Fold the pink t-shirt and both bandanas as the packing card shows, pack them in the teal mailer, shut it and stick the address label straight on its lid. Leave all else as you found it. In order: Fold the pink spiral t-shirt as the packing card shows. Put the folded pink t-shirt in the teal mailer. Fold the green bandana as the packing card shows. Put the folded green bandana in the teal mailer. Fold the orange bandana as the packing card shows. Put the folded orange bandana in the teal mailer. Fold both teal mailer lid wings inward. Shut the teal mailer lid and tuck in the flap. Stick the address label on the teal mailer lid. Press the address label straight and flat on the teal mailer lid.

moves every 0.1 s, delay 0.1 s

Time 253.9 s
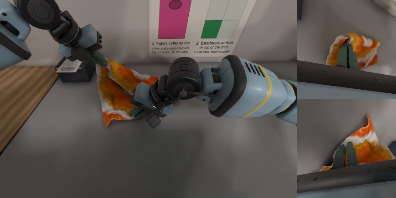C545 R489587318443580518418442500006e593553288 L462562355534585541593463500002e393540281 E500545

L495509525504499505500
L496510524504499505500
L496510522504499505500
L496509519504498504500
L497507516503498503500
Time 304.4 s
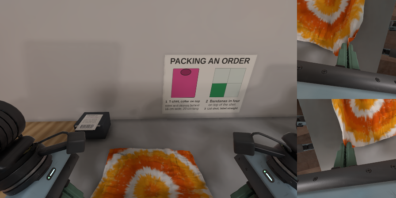C524 R539576285460591507503493600002e631549258 L469578285541591507502507400002e374542261 E500524

E500519
E500547
E500576
E500591
E500583
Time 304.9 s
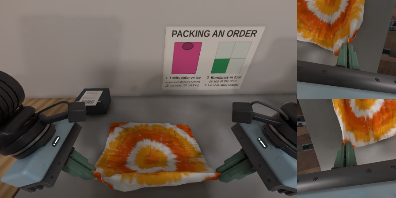C539 R539570286460591507503493600002e631542260 L469572287541591507502507400002e374536262 E500539

E500555
hold
hold
hold
hold
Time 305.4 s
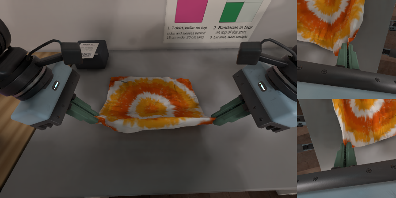C550 R539565288460591508503493600002e631538262 L469567289541591507502507400002e374532265 E500550

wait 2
R500497506499500500500 L500496506499500500500
R499493511 L499490512
R499490516498499500500 L499486517498501500500
R498489519498499500500 L499484519498501500500
R498489521498499500500 L499483522498501500500
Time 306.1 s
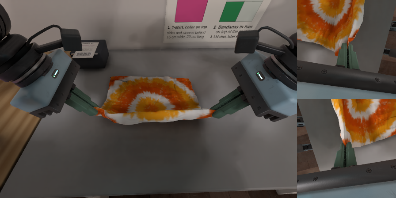C550 R539562293460591505502495600002e628537265 L469563294541591505501504400002e376530267 E500550

R498489523498499500500 L499484525498501500500
R498492525497499500500 L499488526498501500500
R498495525497499500500 L499492527498501500500e511495510
R497500527497499500500 L499498530497501501500e512497511
R497504529496498500500 L499504533497501501500e516500514
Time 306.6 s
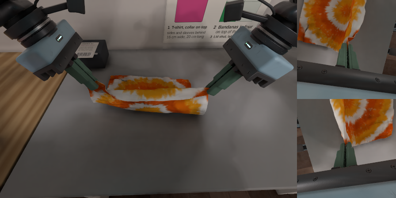C550 R538558306459591500500501600002e621537273 L469556308541591500500500400002e382528273 E500550

R497510532495498500500 L498510535497502502500e517505515
R497513533494498500500 L498513537497502502500e521504517
R497514531494497500500 L499515536496501502500e521505516
R497514528495497500500 L499516533497501502500e521505515
R498516524495498500500 L498518528498501502500e518505512
